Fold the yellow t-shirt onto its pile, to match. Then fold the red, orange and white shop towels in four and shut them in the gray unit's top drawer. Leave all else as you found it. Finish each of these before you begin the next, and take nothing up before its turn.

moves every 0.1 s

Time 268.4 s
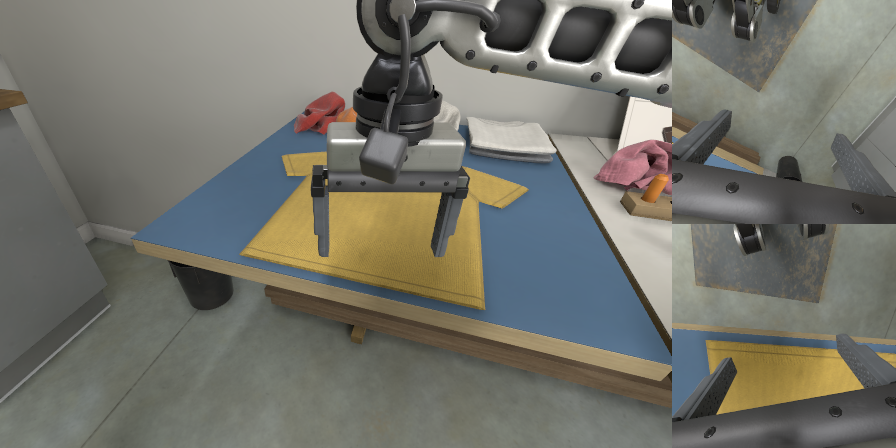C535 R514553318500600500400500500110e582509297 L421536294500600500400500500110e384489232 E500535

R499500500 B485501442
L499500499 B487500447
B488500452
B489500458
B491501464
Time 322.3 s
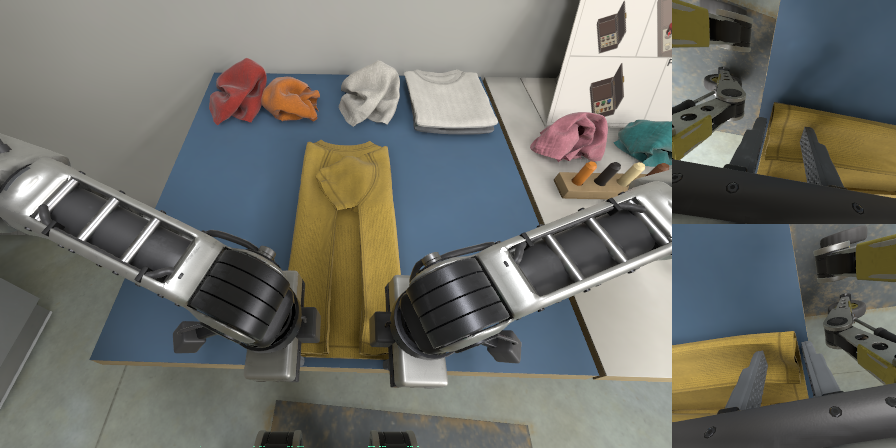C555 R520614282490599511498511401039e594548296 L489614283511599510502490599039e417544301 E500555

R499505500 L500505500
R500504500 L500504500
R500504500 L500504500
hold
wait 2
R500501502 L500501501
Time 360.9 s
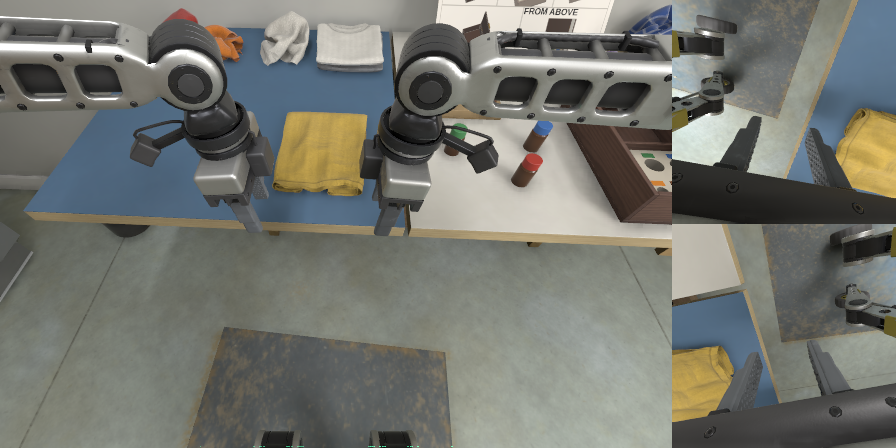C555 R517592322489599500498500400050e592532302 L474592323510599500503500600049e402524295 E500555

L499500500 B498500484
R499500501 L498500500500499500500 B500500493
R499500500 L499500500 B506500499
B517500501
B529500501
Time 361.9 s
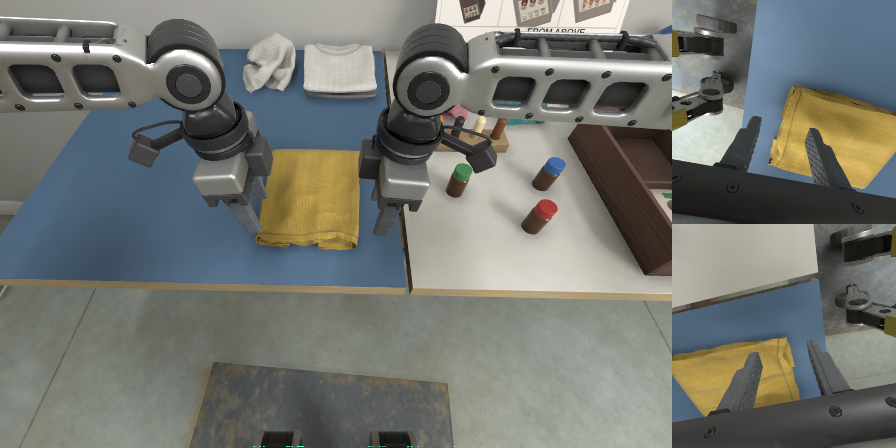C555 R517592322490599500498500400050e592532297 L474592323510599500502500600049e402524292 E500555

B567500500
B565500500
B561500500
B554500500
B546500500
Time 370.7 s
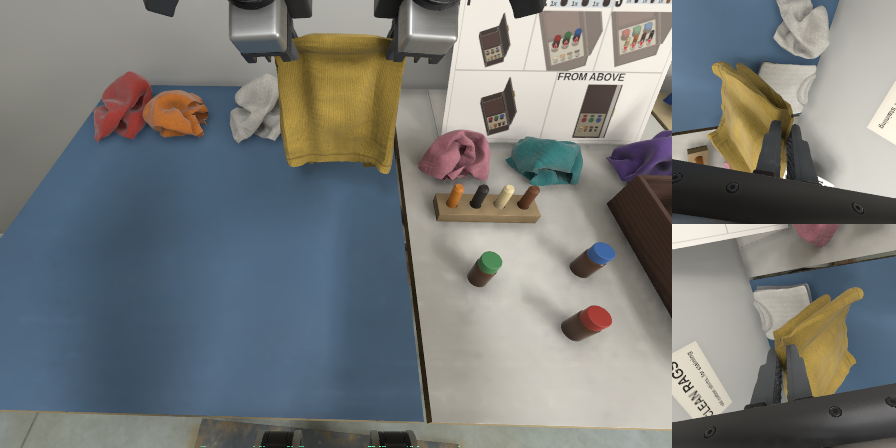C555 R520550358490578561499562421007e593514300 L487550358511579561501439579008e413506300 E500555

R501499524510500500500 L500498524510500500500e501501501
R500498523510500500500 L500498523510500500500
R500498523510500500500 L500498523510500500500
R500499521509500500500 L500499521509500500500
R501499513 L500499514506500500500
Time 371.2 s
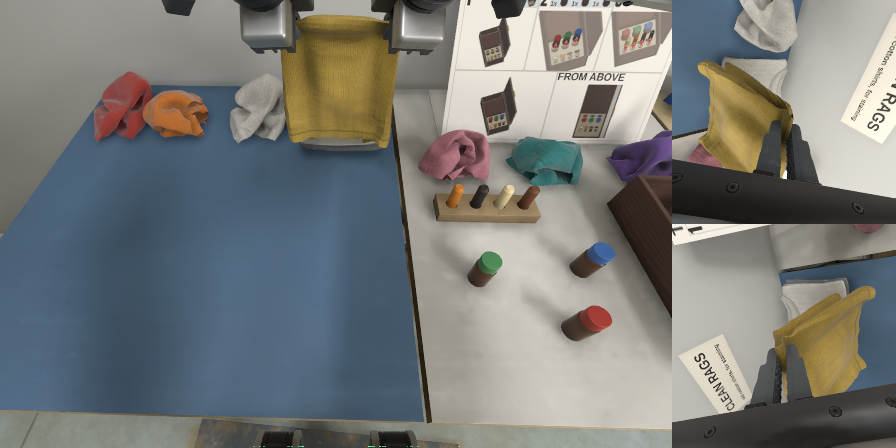C555 R520550369490567573499574432007e592516301 L488550370511567573501427568008e415508301 E500555

R500499505502500500500
R500499500
hold
hold
hold
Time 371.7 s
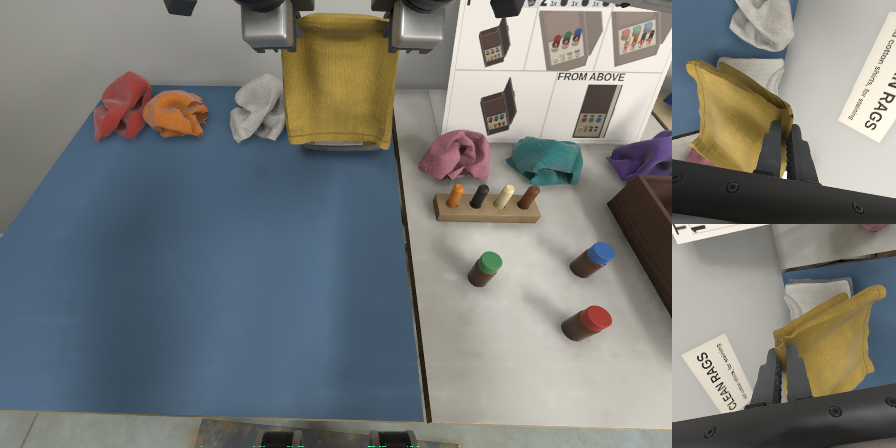C555 R520550370490567574499574433007e592517301 L488550370511567574501426567008e415508301 E500555

hold
hold
hold
hold
hold
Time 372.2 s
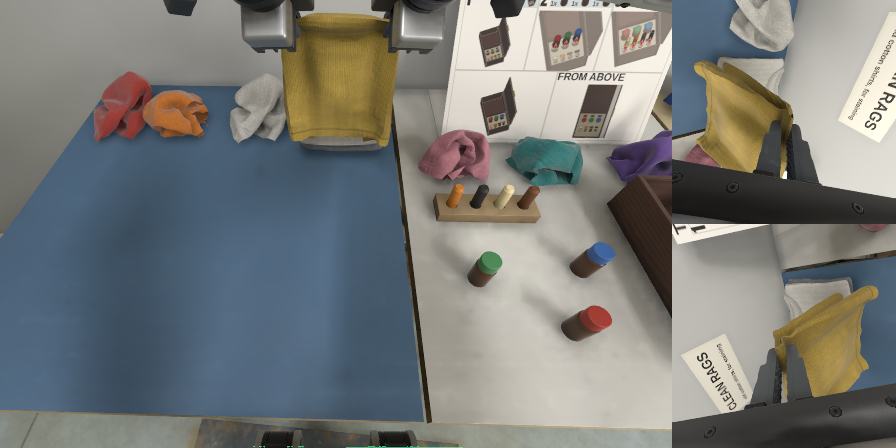C555 R520550370490567574499574433007e592517301 L488550370511567574501426567008e415508301 E500555

hold
hold
hold
hold
hold
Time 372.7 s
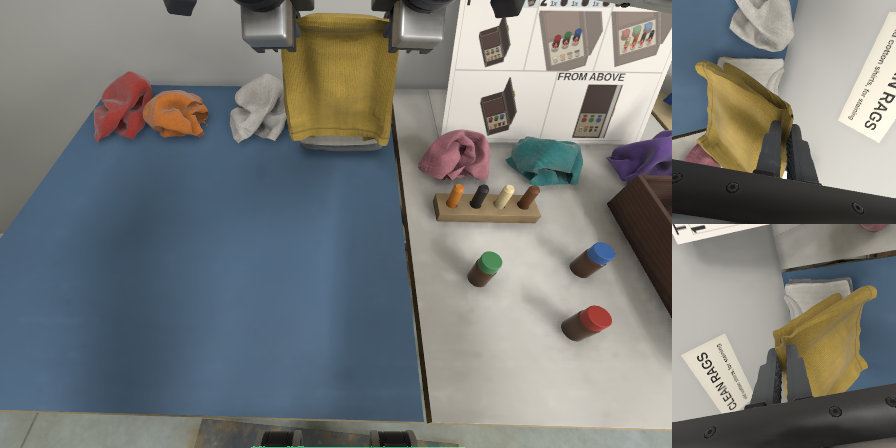C555 R520550370490567574499574433007e592517301 L488550370511567574501426567008e415508301 E500555

hold
hold
hold
hold
hold
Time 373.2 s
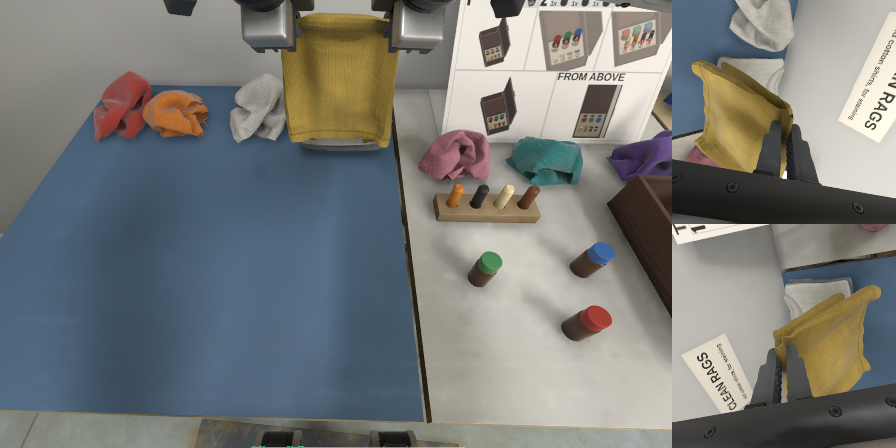C555 R520550370490567574499574433007e592517301 L488550370511567574501426567008e415508301 E500555

hold
hold
hold
hold
hold
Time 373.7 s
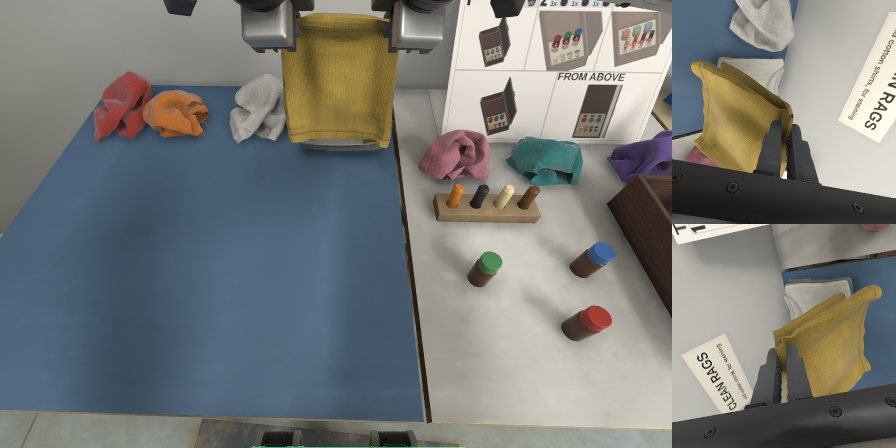C555 R520550370490567574499574433007e592517301 L488550370511567574501426567008e415508301 E500555

hold
B501500500
B509500498
B520500495
B524500494
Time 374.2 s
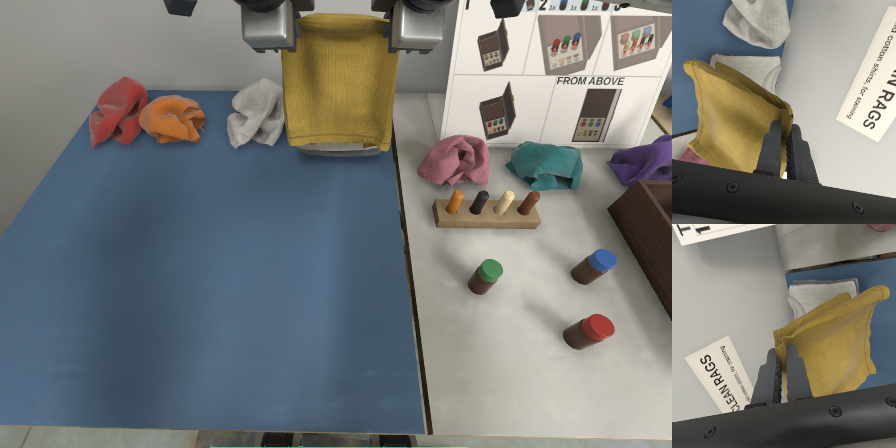C555 R520550370490567574499574433007e592517300 L488549370511567574501426567008e415508300 E500555

B517500496
hold
hold
hold
hold
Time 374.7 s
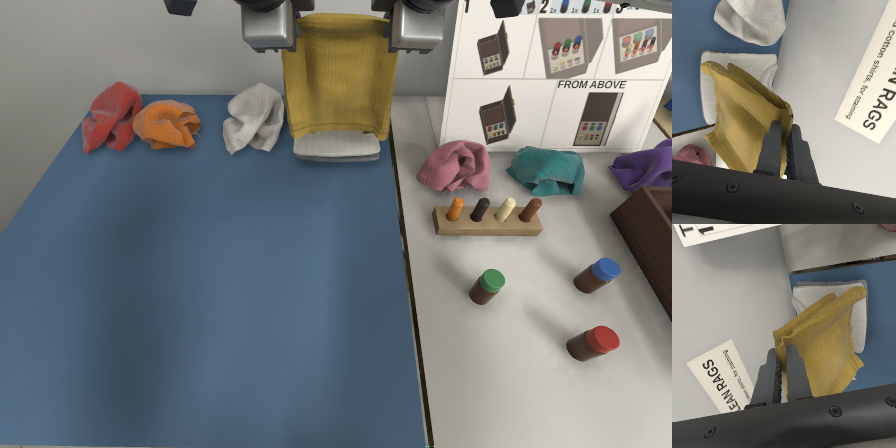C555 R520550370490567574499574433007e592517301 L488550370511567574501426567008e415508302 E500555

hold
R500499500
hold
hold
hold
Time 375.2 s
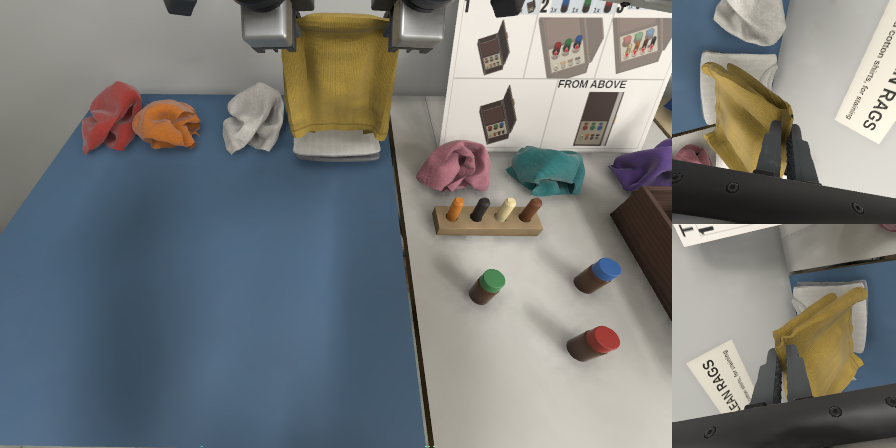C555 R520550370490567574499574433007e592517301 L488550370511567574501426567008e415508301 E500555

hold
hold
R499501514505500500500 L499501514505500500500
R498502529511500500500 L497502528511500500500
R497504536513500500500 L496503535513499500500
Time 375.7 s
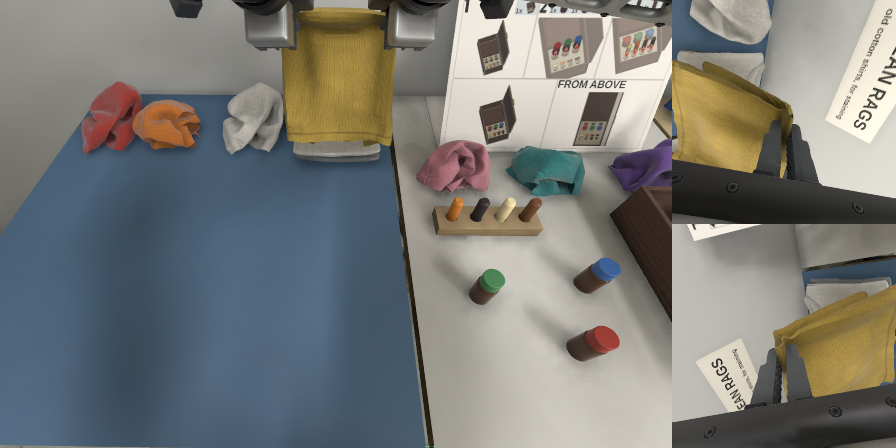C555 R520550378490559580499580440007e590518302 L487550378511559580501420560008e416510302 E500555

R496502535513499500500 L497502535513499500500
R497501534513499500500 L497501534513499500500
R497501534513499500500 L497502533513500500500
R498503535513500500500 L498503534513500500500e510512505
R499504535512500500500 L499503535512500500500
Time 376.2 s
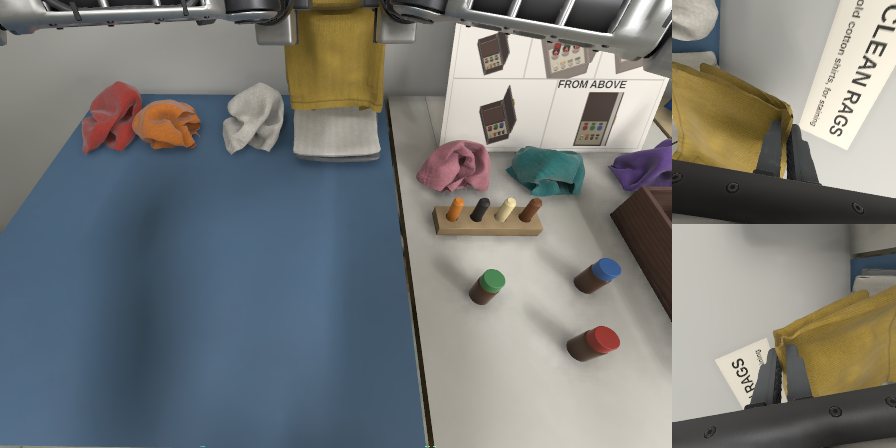C555 R518551396490540591500592460007e584525305 L486551396510540591500408540008e420517305 E500555

R501504535512500500500 L500503535512500500500
R501504535512500500500e482512505 L500504535512500500500
R500503535512500500500 L500503535512500499500
R500503534511500500500 L500503534511500499500
R500504527508500500500 L500504526509500500500
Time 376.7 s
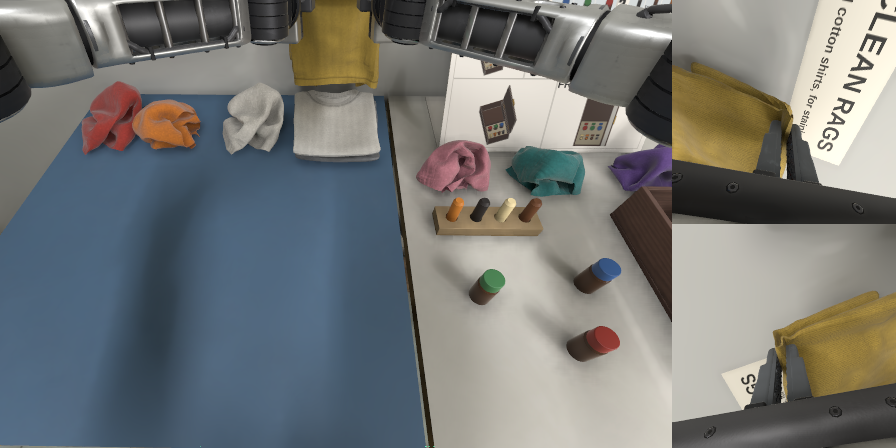C555 R518553414490521597500598478007e573532307 L485554414511521597500402522008e431527308 E500555

R500505519506500500500 L500505519506500500500
R500505514505500500500 L500504515505500500500
R500505514504500500500 L500504514504500500500
R500505515504500500500 L500505515504500500500
R500504514504500500500 L500504514504500500500
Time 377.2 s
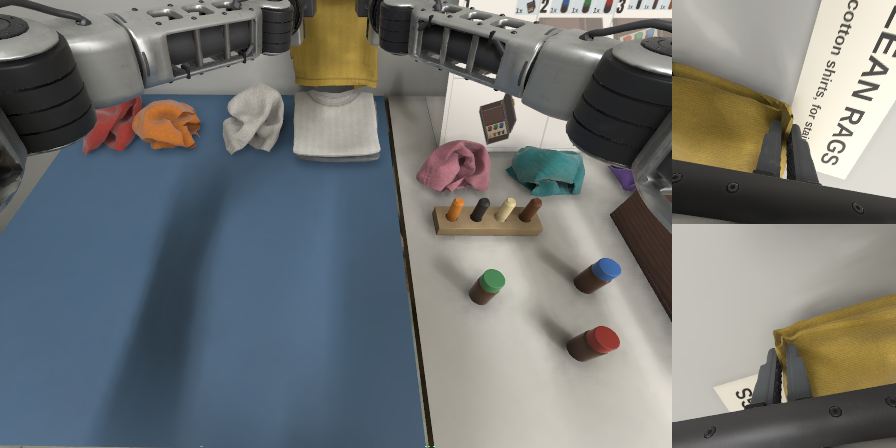C555 R518556423489514598500599486007e564537308 L485556423511514598500401514008e440533309 E500555

R500503508 L500503508503500500500
hold
R501499500501501500500
hold
hold
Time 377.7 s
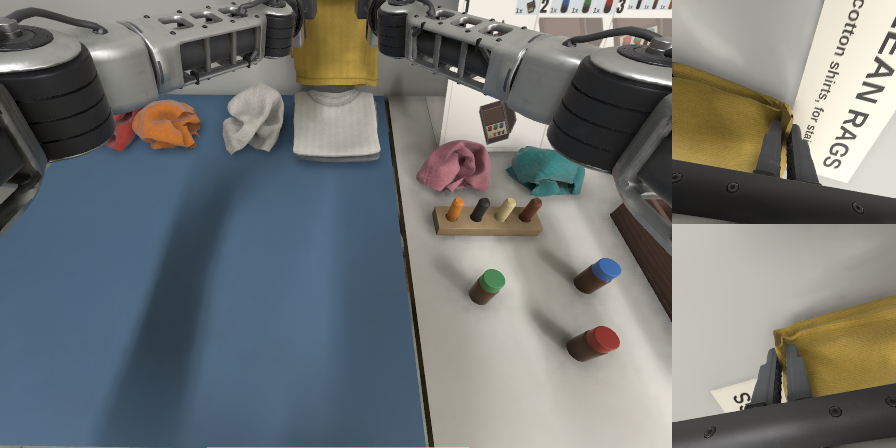C555 R518557424490512599500599488007e560538308 L486557424511512599500401512008e443535309 E500555

hold
hold
hold
hold
hold
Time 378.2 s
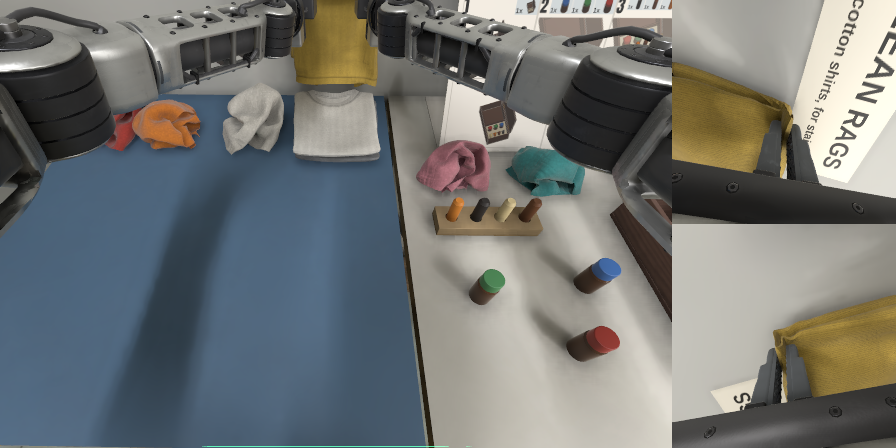C555 R518557424490512599500599488007e560538308 L486557424511512599500401512008e443535309 E500555

hold
hold
hold
hold
hold
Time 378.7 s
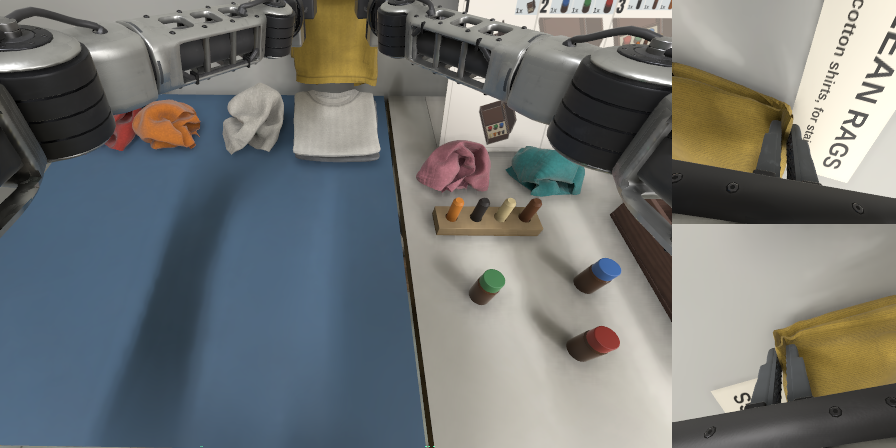C555 R518557424490512599500599488007e560538308 L486557424511512599500401512008e443535309 E500555

hold
hold
hold
hold
hold
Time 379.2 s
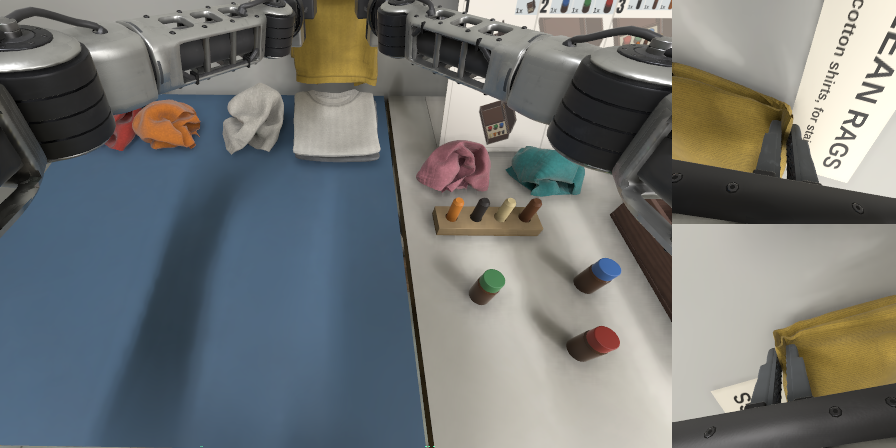C555 R518557424490512599500599488007e560538308 L486557424511512599500401512008e443535309 E500555

hold
hold
hold
R500501503 L500501503
R500502505501500500500 L500502506501500500500
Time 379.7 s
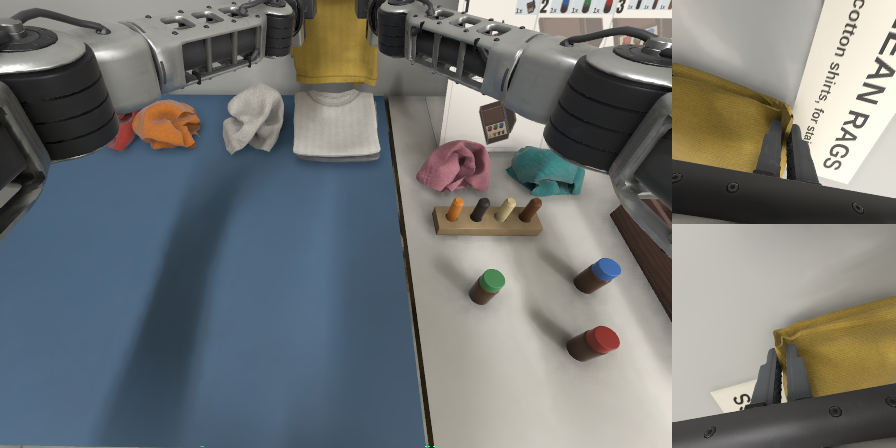C555 R518557425490512599500599488007e559538308 L486557425511512599500401512008e444535309 E500555

R500504506 L500504507502500500500
R500504506502500500500 L500505505
R500507504 L500507503
R500511501 L499509501
R500512500 L500512500
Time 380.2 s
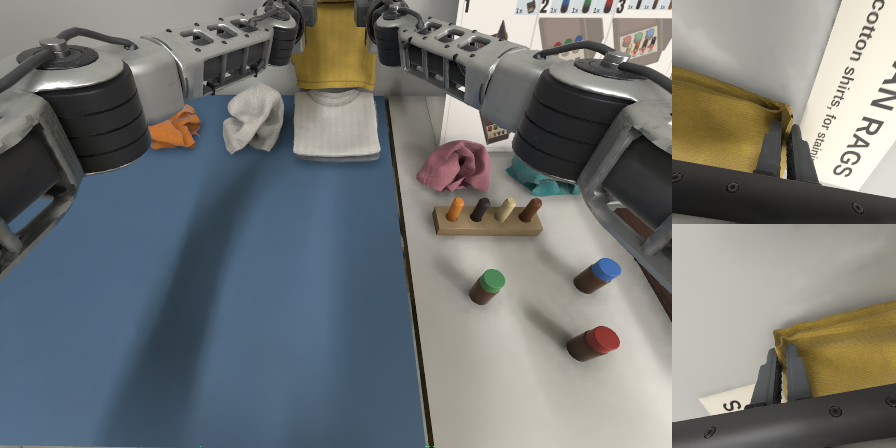C555 R518561427490510599500599490007e553541308 L485561427511511599500401511008e450538308 E500555

R500511499500500500500 L500511499
R500508495499500500500 L500507496
R500505491498500500500 L500505491499499500500
R501503489498500500500 L500504489498500500500
R500503489498500500500 L500503488497500500500
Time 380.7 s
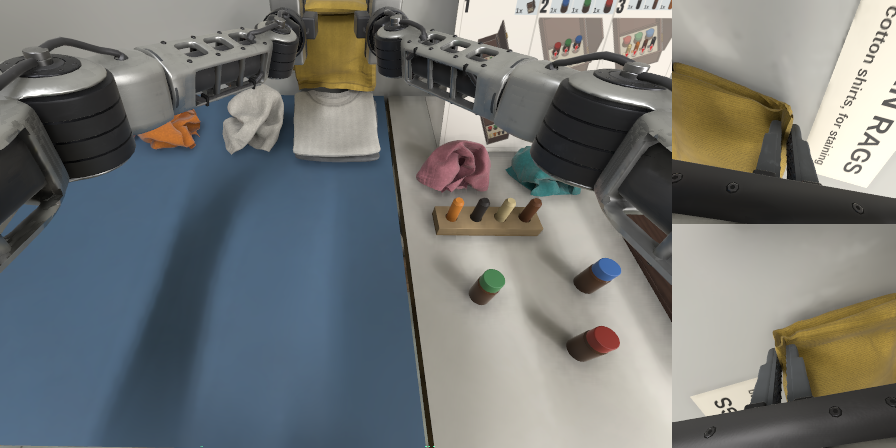C555 R518564423490513599500599487007e558543307 L486564423511513599500401513008e446540308 E500555

R500505488497500500500 L500504487496500500500
R500506486496500500500 L500506486496500500500e482493500
R501507485495500500500 L499507486496500500500
R500507485495500500500 L499507486496500500500
R500508487495500500500e512496499 L500508487495500500500
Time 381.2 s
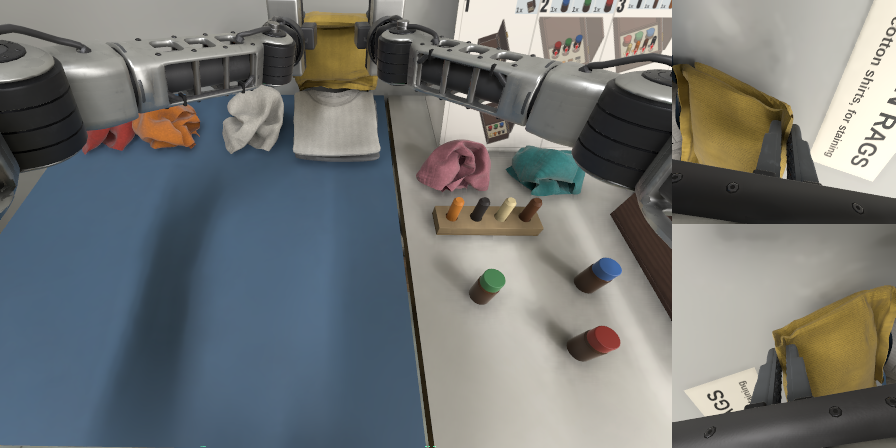C555 R518568415489521597500598479007e567542307 L485568416510521597500402521008e436537308 E500555

R500509488495500500500e510496499 L500509488495500500500
R500509489496500500500e508499499 L500510489496500500500
R500511489496500500500e507501499 L500511488496500500500
R500511488495500500500 L500510488495500500500
R500510488495500500500 L500509489495500500500
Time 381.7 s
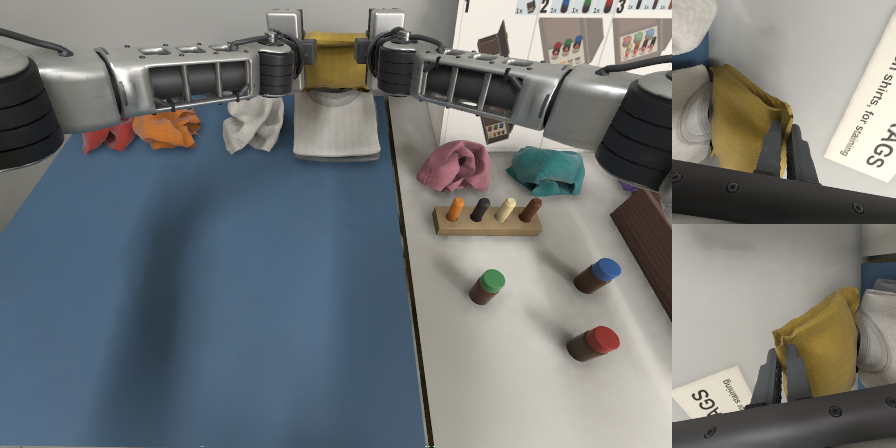C555 R518573409490529595500596471007e572542306 L485573409510529595500404529008e432537307 E500555

R501506493 L500506493
hold
hold
hold
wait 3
R500502494498500500500 L500502495498500500500
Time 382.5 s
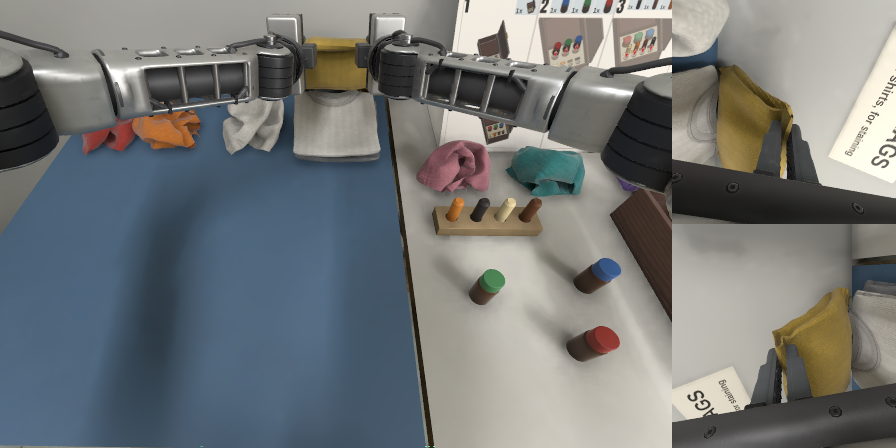C555 R518574408490531595500595469007e573542306 L485574408511530595500405531008e431537307 E500555

R500505489496500500500 L500505489496500500500
R500507486496500500500 L500506486496500500500
R500507486496500500500 L500507486496500500500
R500507486496500500500 L500507486496500500500
R501507487496500500500 L500507486496500500500
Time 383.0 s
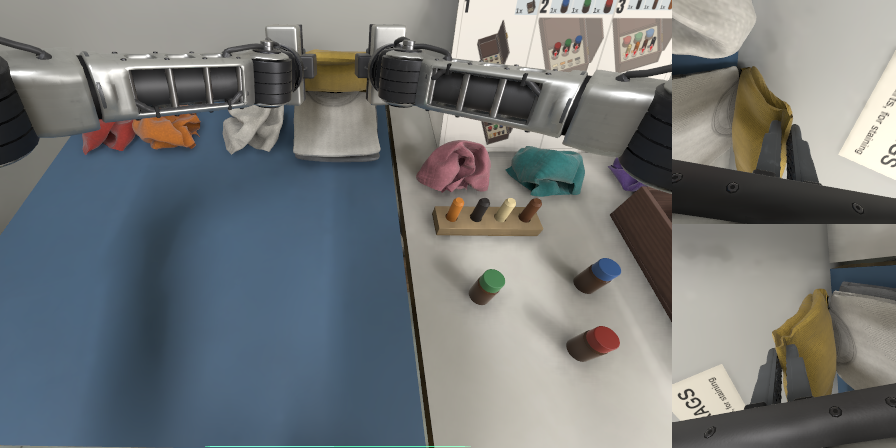C555 R518577401489537592500593463007e578542305 L486578401511537592500407537008e427536306 E500555

R500509487496500500500 L500509487496500500500
R500511487496500500500 L500511487496500500500
R500512487496500500500 L500512487496500500500
R500511486496500500500 L500512486496500500500
R500511486496500500500 L500512486496500500500
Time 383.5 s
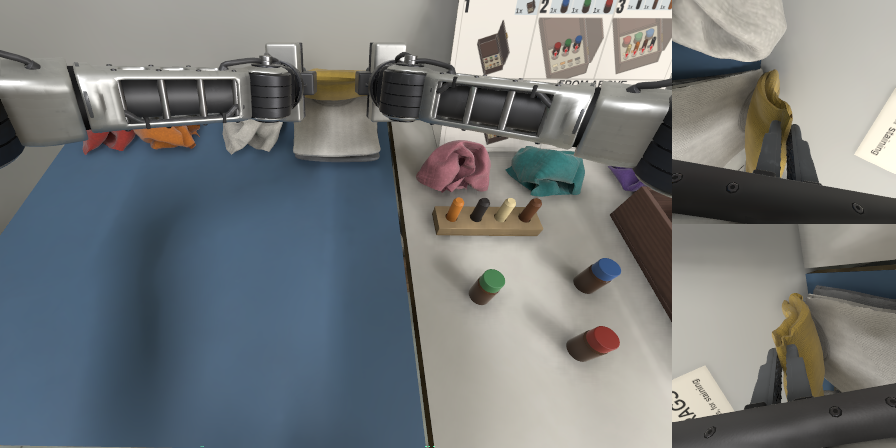C555 R518583394489544589500590456007e581543303 L485583394511543590500410544008e424537305 E500555

R500512487496500500500 L500512487496500500500
R500512488496500500500 L500512488495500500500
R500512489495500500500 L500512489495500500500
R500512490495500500500e501498500 L500512490495500500500e499498501
R500512491495500500500 L500512490495500500500
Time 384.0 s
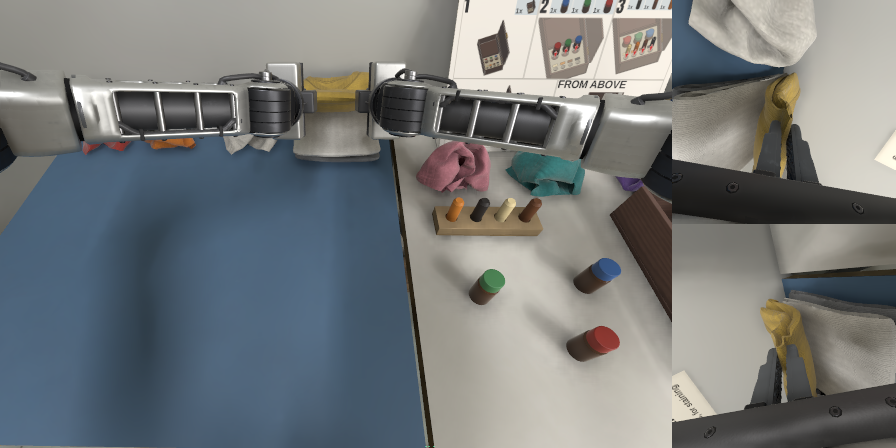C555 R518589388489551586500586449007e583544302 L486589388511550586500414551008e422538305 E500555

R500511491495500500500 L500511491495500500500
R500511491495500499500 L499511491495500501500
R500507494 L500507494
R500502498499500500500
hold
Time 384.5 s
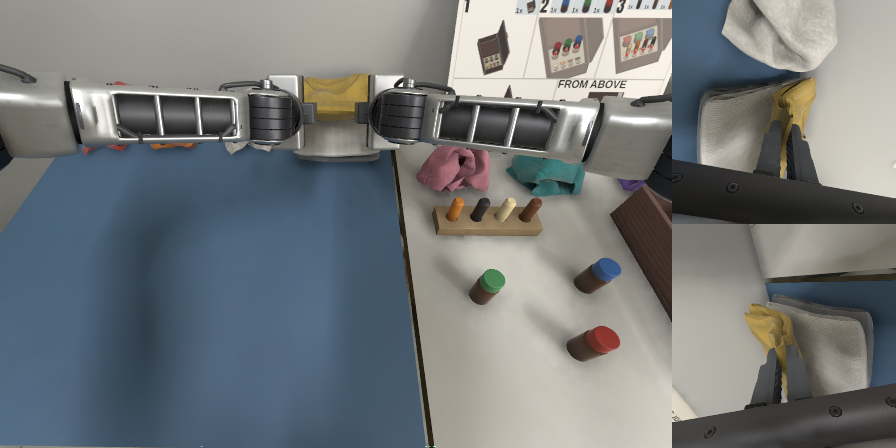C555 R518593384490556582500583444007e583544302 L486593384510555583501417556008e422538304 E500555

L500500500
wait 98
R501505496499500500500 L500505496499500500500
R501510492498500500500 L500510493498500500500
R501513491497500500500 L500512491497500500500
R500512492 L500511492497500500500
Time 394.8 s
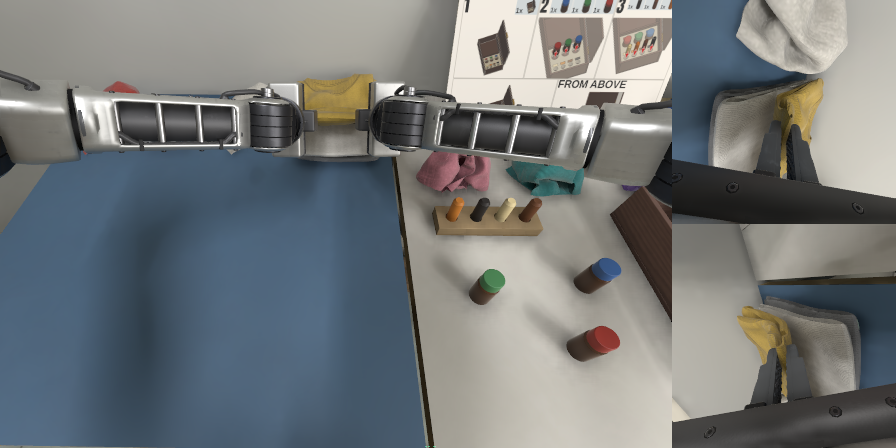C555 R518597382490558581500582442007e584546301 L486597382510557581500418558008e421539304 E500555

R500511493498500500500 L500510493
R500509494498500500500 L500509494498500500500
R500507496498500500500 L500508496498500500500
R500508496498500500500 L500508496498500500500
R500508496498500500500 L501508496498500500500
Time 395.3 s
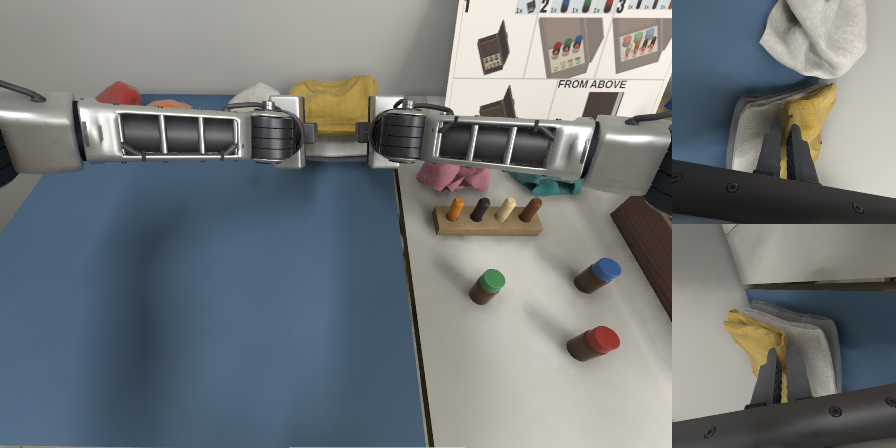C555 R518601379490560579500580440007e584548301 L486601379510560579500420560008e421541303 E500555

R500507496 L501507496498500500500
R500504498499500500500 L500505497
R500502499
hold
L500501500
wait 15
